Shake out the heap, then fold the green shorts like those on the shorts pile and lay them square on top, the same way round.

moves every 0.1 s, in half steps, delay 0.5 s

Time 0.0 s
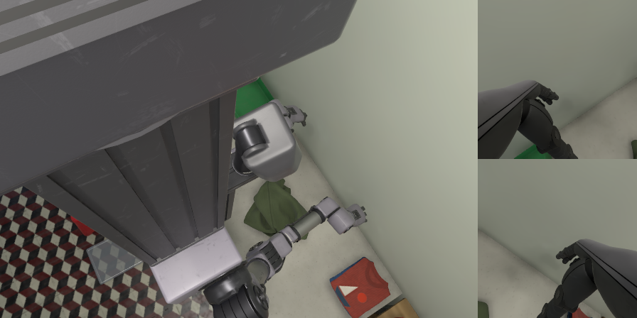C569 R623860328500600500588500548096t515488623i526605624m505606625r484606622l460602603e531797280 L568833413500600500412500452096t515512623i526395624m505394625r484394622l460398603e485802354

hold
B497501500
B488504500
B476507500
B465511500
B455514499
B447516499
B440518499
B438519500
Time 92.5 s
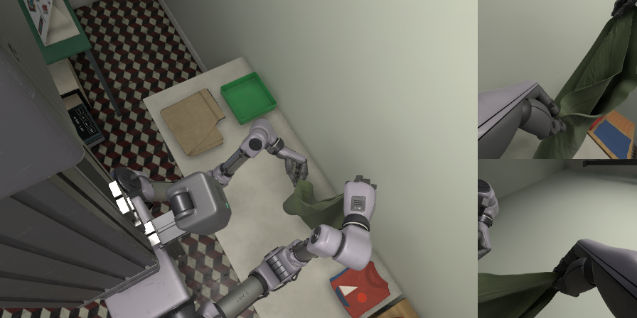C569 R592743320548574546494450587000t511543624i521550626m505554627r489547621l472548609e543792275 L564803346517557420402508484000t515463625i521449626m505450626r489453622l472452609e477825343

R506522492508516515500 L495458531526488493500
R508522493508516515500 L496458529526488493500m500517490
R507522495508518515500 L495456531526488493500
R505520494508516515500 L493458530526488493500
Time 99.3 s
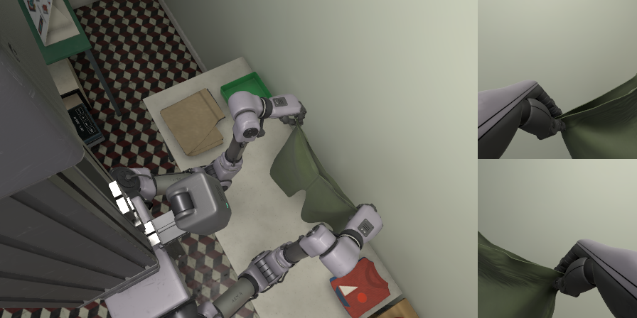C569 R599764310528586543567451555000t510543624i521550626m505554627r489547621l472548609e534806274 L559764384551586500418549472000t514462625i521449626m505449627r489453622l472452609e493806349

hold
hold
hold
B497505500
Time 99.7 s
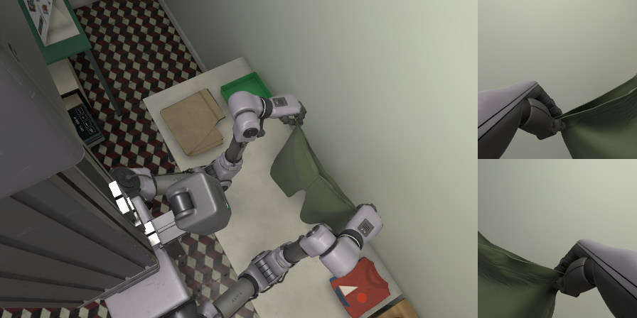C569 R599764310528586543567451555000t510543624i521550626m505554627r489547621l472548609e534806274 L559764384551586500418549472000t514462625i521449626m505449627r489453622l472452609e493806349

B491515500
L497500501502500501500 B483529500
B477540500
B474546499
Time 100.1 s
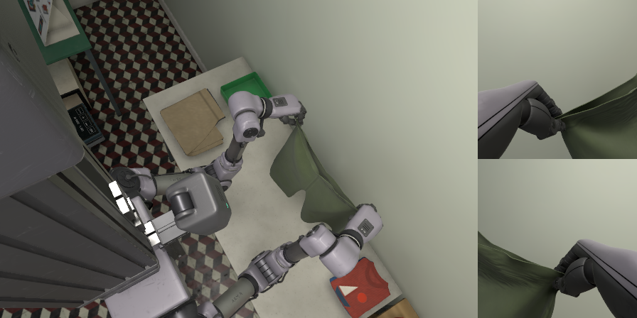C569 R599764310528586543567451555000t510543624i521550626m505554627r489547621l472548609e534806274 L559764384551586500418549472000t514462625i521449626m505449627r489453622l472452609e493806349

B475545499
R501498498 L500498500 B479537499
B486524500
hold
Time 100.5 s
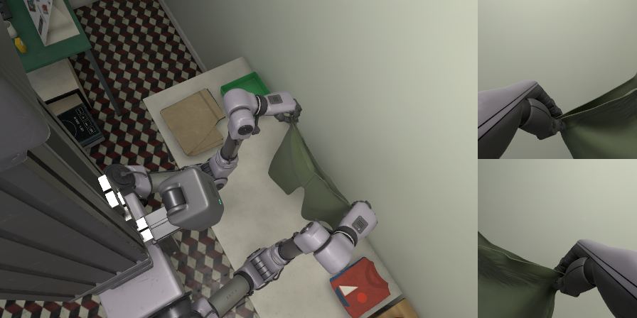C569 R594764314528586543567451555000t510543624i521550626m505554627r489547621l472548609e529806277 L554764387551586500418549472000t514462625i521449626m505449627r489453622l472452609e487806352

hold
hold
hold
hold
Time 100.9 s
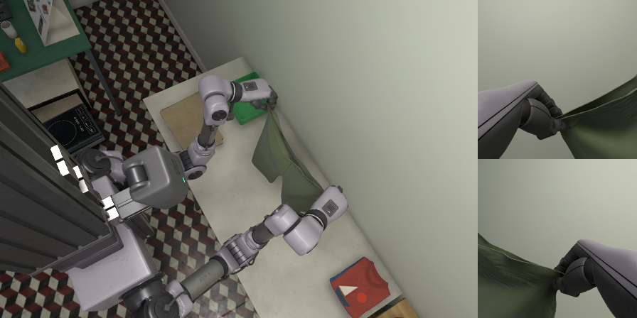C569 R575764325528586543567451555000t510543624i521550626m505554627r489547621l472548609e511806288 L535764398551586500417549473000t514462625i521449626m505449627r489453622l472452609e470806363

hold
hold
L500500500
hold
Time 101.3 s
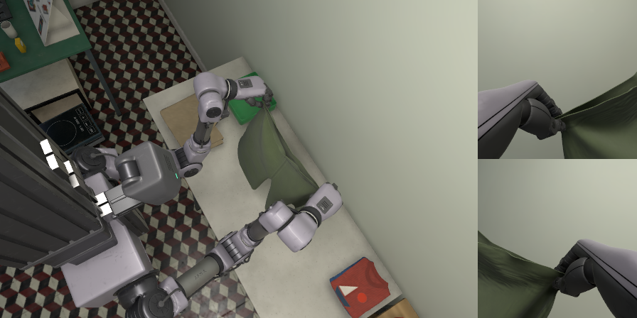C569 R574763326528586543567450555000t510543624i521550626m505554627r489547621l472548609e508806289 L533764399551586500417549473000t514462625i521449626m505449627r489453622l472452609e467806364

hold
hold
R514488498497494494500 L509488505507506499500
R531470501496490487500 L521470511516510495500
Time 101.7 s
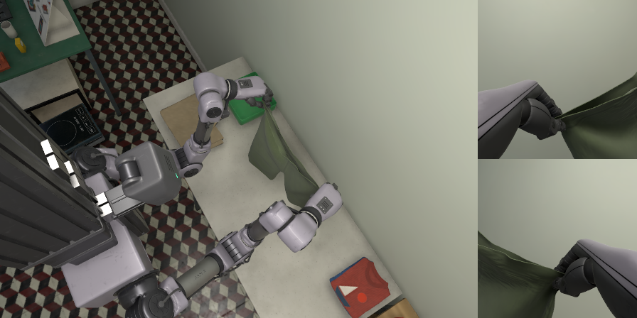C569 R573764326528586543567451555000t510543624i521550626m505554627r489547621l472548609e509806289 L533764399551586500417549473000t514462625i521449626m505449627r489453622l472452609e467806364

R553428514510494476500 L545426526516504479500
R557412525521500473500 L553410532510500469500
R505516503498500499500 L504516505502500501500
R454618476474498525500 L455620474493502535500
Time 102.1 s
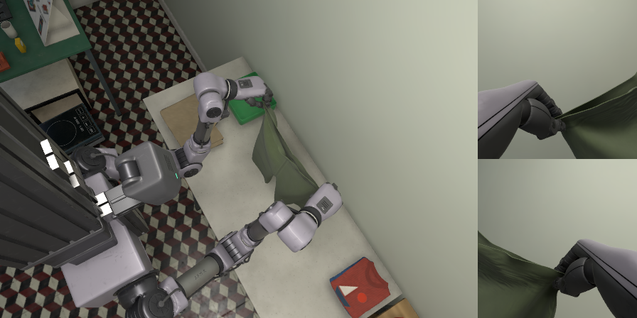C569 R573764326528586543567451555000t510543624i521550626m505554627r489547621l472548609e508806289 L533764399551586500417549473000t514462625i521449626m505449627r489453622l472452609e467806364

R483536489494500508500 L483536489498500508500
R540404519524502481500 L537402524505498469500
R520460508508502493500 L518458514503500490500
R459596479477498522500 L462596478493502530500
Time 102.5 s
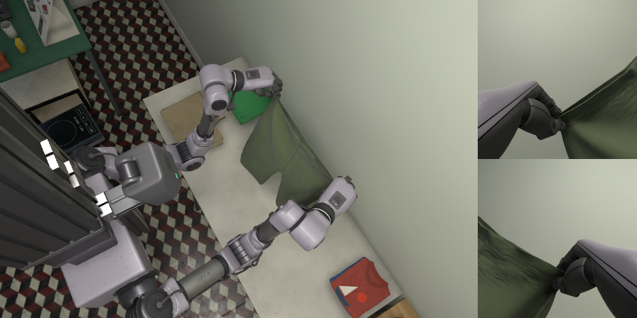C569 R583751329538579548557439555000t510543624i521550625m505554627r489547621l472548609e515799286 L542751404562579506423561481000t515462625i521449626m505449627r489453622l472452609e470799369

R479540489494500508500 L481540490497500510500
R540402519523502478500 L538402522505498469500
R529448513510500489500 L525448517503500486500
R470592484481498519500 L470592484494502529500
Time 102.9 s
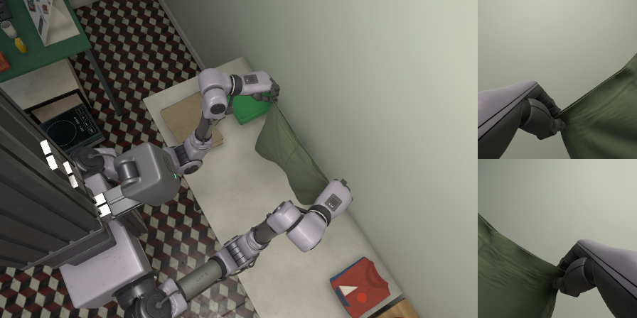C569 R582754328537580547558440556000t510543624i521550625m505554627r489547621l472548609e515801286 L541754403560580506422560481000t515462625i521449626m505449627r489453622l472452609e469801368

R468610483 L469610482495502527500
R511530506499500502500 L511530506499500502500
R528484512505500494500 L526484516502500492500
hold
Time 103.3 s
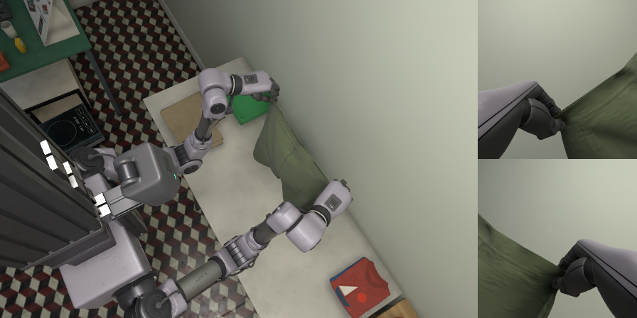C569 R582754328537580547558440556000t510543624i521550625m505554627r489547621l472548609e514801286 L541754403560580506422560481000t515462625i521449626m505449627r489453622l472452609e469801368

hold
hold
R502498501
hold
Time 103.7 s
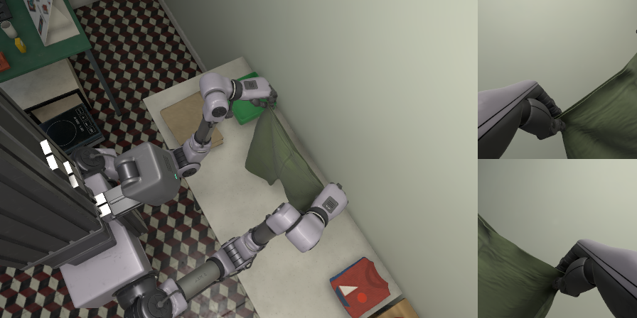C569 R580767327531586542561449560000t510543624i521550626m505554627r489547621l472548609e511807285 L539767402552586504416551480000t515462625i521449626m505449627r489453622l472452609e466807366

hold
hold
R500498500
hold
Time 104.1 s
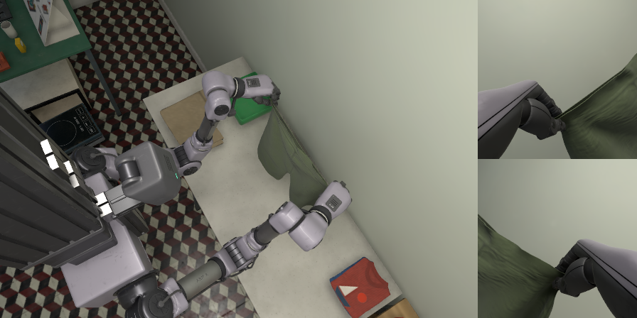C569 R581766328532585542561448560000t510543624i521550626m505554627r489547621l472548609e511806285 L540766403553585504417553481000t515462625i521449626m505449627r489453622l472452609e466806366

hold
hold
hold
hold
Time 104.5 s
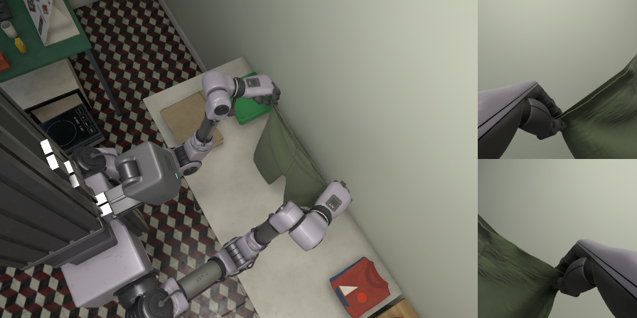C569 R581766328532585542561448560000t510543624i521550626m505554627r489547621l472548609e511806285 L540766403553585504417553481000t515462625i521449626m505449627r489453622l472452609e466806366

hold
hold
hold
hold
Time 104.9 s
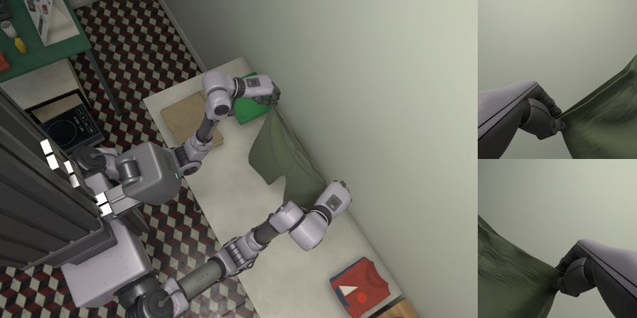C569 R581766328532585542561448560000t510543624i521550626m505554627r489547621l472548609e511806285 L540766403553585504417553481000t515462625i521449626m505449627r489453622l472452609e466806366

hold
hold
hold
hold
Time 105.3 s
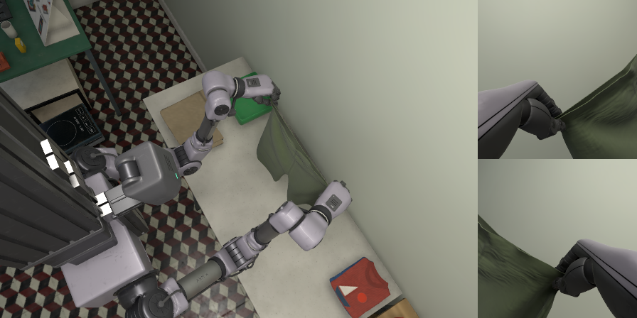C569 R581766328532585542561448560000t510543624i521550626m505554627r489547621l472548609e511806285 L540766403553585504417553481000t515462625i521449626m505449627r489453622l472452609e466806366

hold
hold
hold
hold
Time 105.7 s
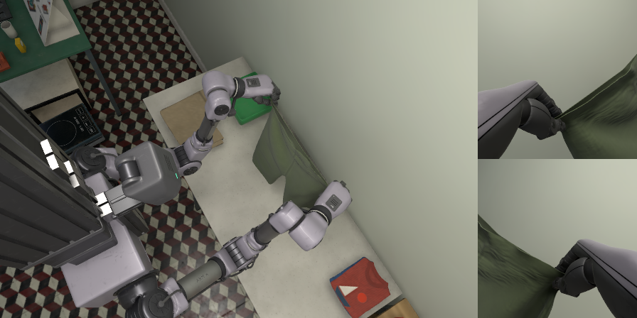C569 R581766328532585542561448560000t510543624i521550626m505554627r489547621l472548609e511806285 L540766403553585504417553481000t515462625i521449626m505449627r489453622l472452609e466806366

hold
hold
hold
hold
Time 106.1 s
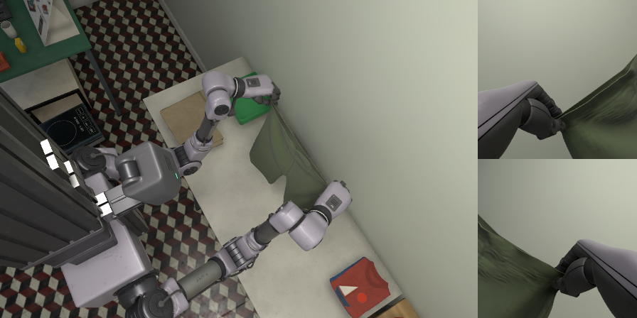C569 R581766328532585542561448560000t510543624i521550626m505554627r489547621l472548609e511806285 L540766403553585504417553481000t515462625i521449626m505449627r489453622l472452609e466806366

hold
hold
hold
hold
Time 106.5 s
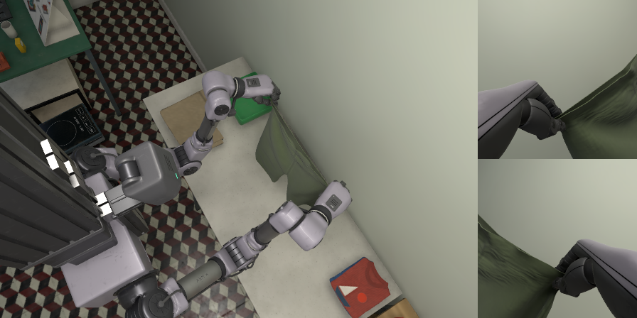C569 R581766328532585542561448560000t510543624i521550626m505554627r489547621l472548609e511806285 L540766403553585504417553481000t515462625i521449626m505449627r489453622l472452609e466806366

hold
hold
hold
hold
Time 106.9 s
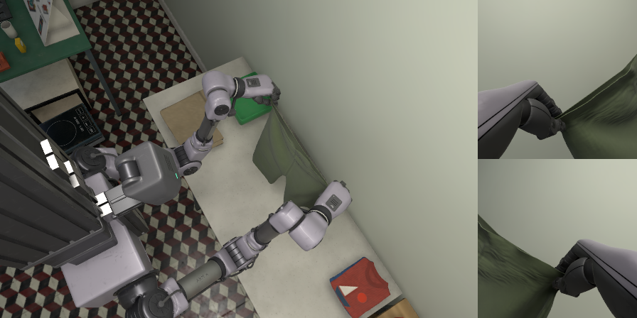C569 R581766328532585542561448560000t510543624i521550626m505554627r489547621l472548609e511806285 L540766403553585504417553481000t515462625i521449626m505449627r489453622l472452609e466806366

hold
hold
hold
hold
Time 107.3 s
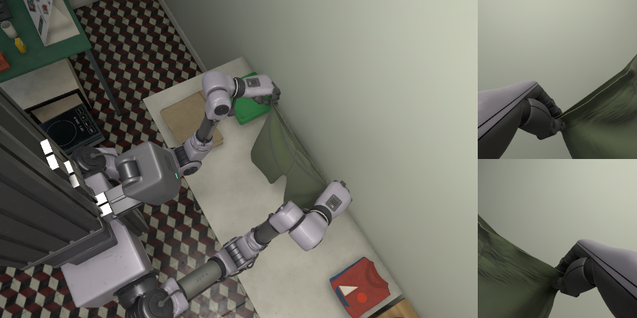C569 R581766328532585542561448560000t510543624i521550626m505554627r489547621l472548609e511806285 L540766403553585504417553481000t515462625i521449626m505449627r489453622l472452609e466806366

hold
hold
hold
hold
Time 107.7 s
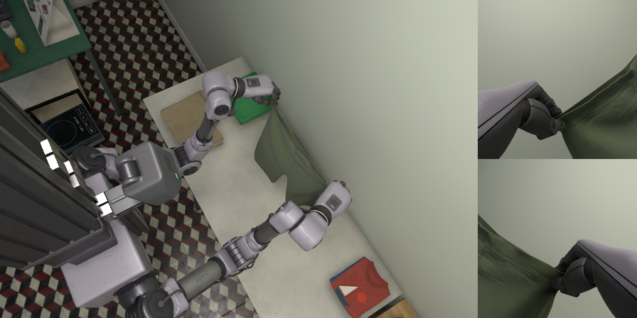C569 R581766328532585542561448560000t510543624i521550626m505554627r489547621l472548609e511806285 L540766403553585504417553481000t515462625i521449626m505449627r489453622l472452609e466806366

hold
hold
hold
hold
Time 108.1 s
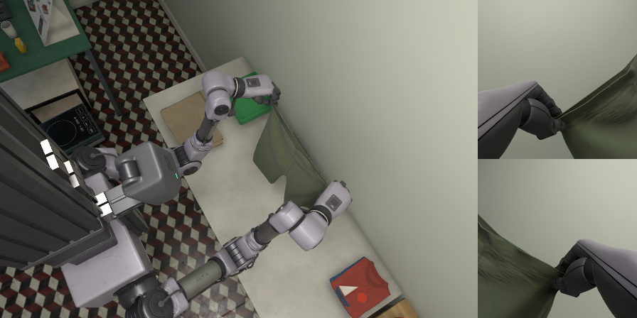C569 R581766328532585542561448560000t510543624i521550626m505554627r489547621l472548609e511806285 L540766403553585504417553481000t515462625i521449626m505449627r489453622l472452609e466806366

hold
hold
hold
hold
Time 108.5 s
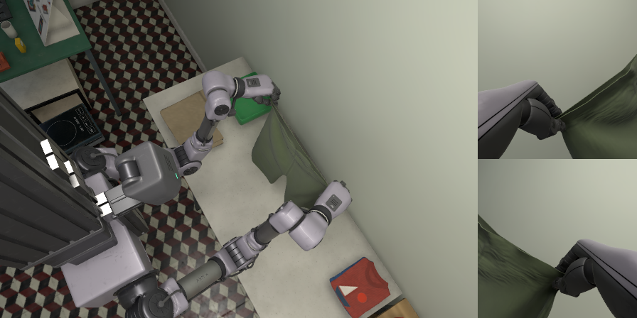C569 R581766328532585542561448560000t510543624i521550626m505554627r489547621l472548609e511806285 L540766403553585504417553481000t515462625i521449626m505449627r489453622l472452609e466806366

hold
hold
hold
hold
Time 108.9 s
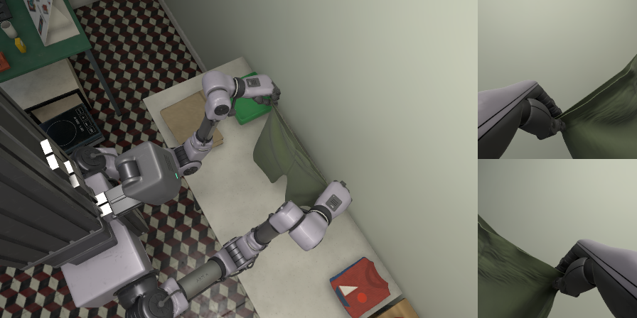C569 R581766328532585542561448560000t510543624i521550626m505554627r489547621l472548609e511806285 L540766403553585504417553481000t515462625i521449626m505449627r489453622l472452609e466806366

hold
hold
hold
hold
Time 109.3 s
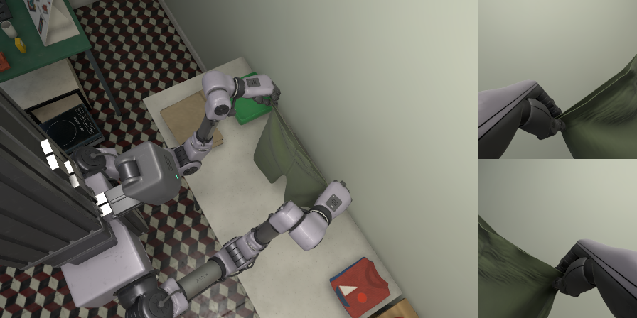C569 R581766328532585542561448560000t510543624i521550626m505554627r489547621l472548609e511806285 L540766403553585504417553481000t515462625i521449626m505449627r489453622l472452609e466806366

R528506515501502498500 L529506518501500498500
R557512530504502497500 L557512534500500496500
R571514537505500496500 L567514540501500494500
R569516536505500496500 L565516539501498494500
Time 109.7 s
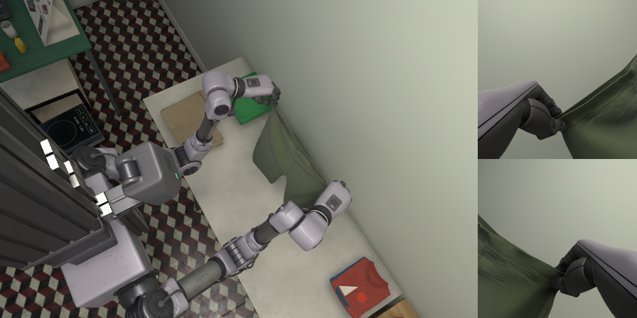C569 R581766328532585542561448560000t510543624i521550626m505554627r489547621l472548609e511806285 L540766403553585504417553481000t515462625i521449626m505449627r489453622l472452609e466806366

R567516535505500496500 L565516539501498494500
R569518536 L567518540
R571534537502502496500 L569534541502500496500
R569554536 L569554541
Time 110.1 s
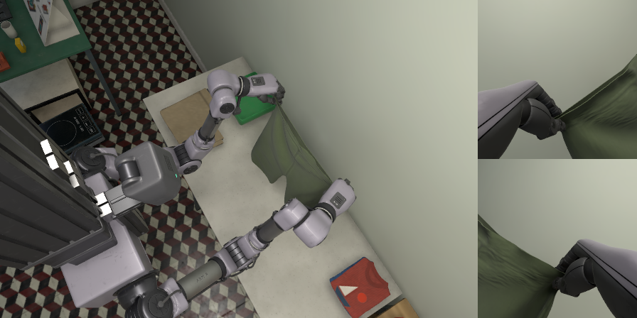C569 R587767331532584543561447559000t510543624i521550626m505554627r489547621l472548609e512805285 L546767406554584504418553481000t515462625i521449626m505449627r489453622l472452609e467805368

R567564535 L565564539
R560562532 L558562535
R531558514 L529556518
R496556495 L494556499
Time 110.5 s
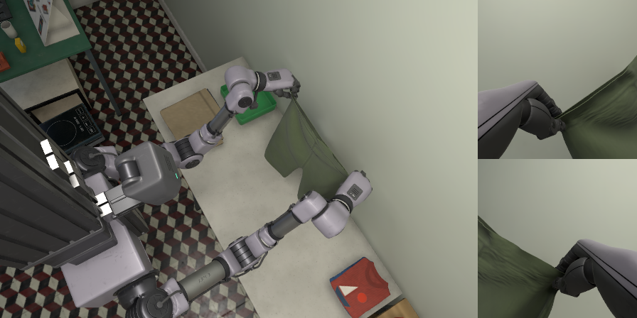C569 R601771339534583545559444558000t510543624i521550626m505554627r489547621l472548609e516800284 L560771414556582505420556480000t515462625i521449626m505449627r489453622l472452609e468800371

R475558483 L473558486
R471556482 L470556484
R458560476499500502500 L457560478499500502500
R443568466498500504500 L442568469500500504500
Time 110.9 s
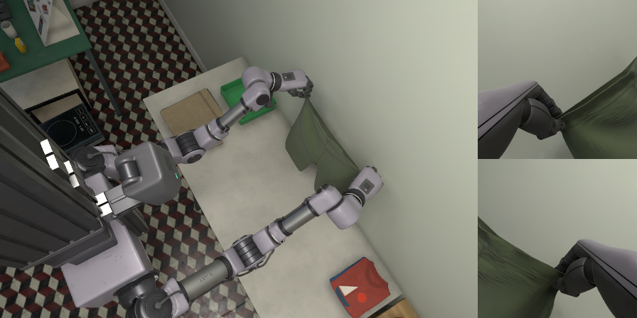C569 R615783347535582545559444557000t510543624i521550626m505554627r489547621l472548609e519795285 L574783422557582505420557481000t515462625i521449626m505449627r489453622l472452609e470795374

R433576460495498504500 L432576462499500506500
R433578460495498504500 L430578461499500506500
R434574463495500504500 L433576465499502506500
R432574462495500506500 L433574465498502508500
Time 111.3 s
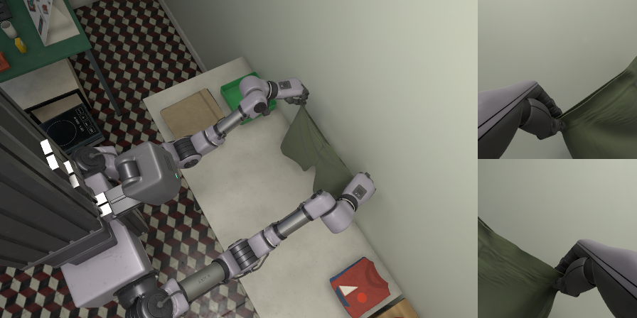C569 R612795345535582545559443557000t510543624i521550626m505554627r489547621l472548609e514805282 L571795420557582505420557481000t515462625i521449626m505449627r489453622l472452609e466804371

R432576462495498506500 L432574462498502508500
R433578460495498506500 L432576462499500506500
R431578459495500506500 L432578462499500506500
R432574462495500504500 L432576462498502508500
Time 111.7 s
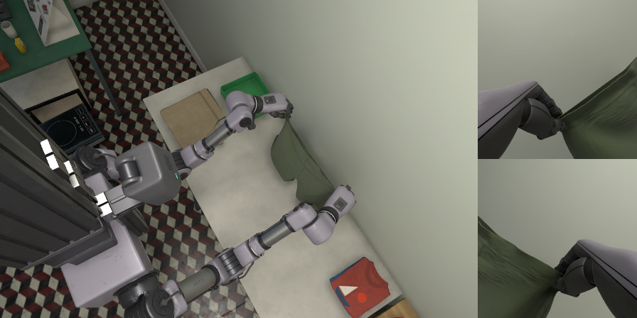C569 R599810337533584543560446559000t510543624i521550626m505554627r489547621l472548609e503820277 L558810413554584505418554480000t515462625i521449626m505449627r489453622l472452609e455820363

R434574463495498504500 L432576462498502508500
R433576460495498506500 L432576462498500508500
R431576459495500506500 L432576462498500508500
R432576462495500504500 L432574462499502506500
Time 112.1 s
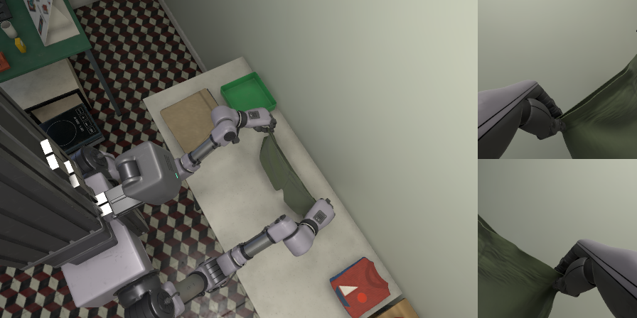C569 R585826330530586540562450561000t510543624i521550626m505554627r489547621l472548609e489832271 L544826405550586504416550480000t515462625i521449626m505449627r489453622l472452609e443832355

R432576462495500504500 L433574465499502506500
R432576462495498506500 L432576462499500506500
R434574463495498506500 L432576462498500508500
R433576460495500504500 L432576462498502508500
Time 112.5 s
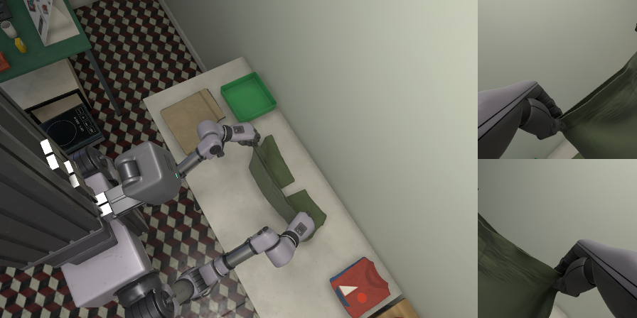C569 R571842322527589537563454563000t510543623i521550626m505554627r489547621l472548609e473840264 L529842397546589503413546480000t515462625i521449626m505449627r489453622l472452609e428840345

R432574462495500504500 L434574466497502505500
R434576463495500504500 L433576465499500506500
R435574464495500504500 L434574463499500506500
R435574461495498506500 L435574461498500508500
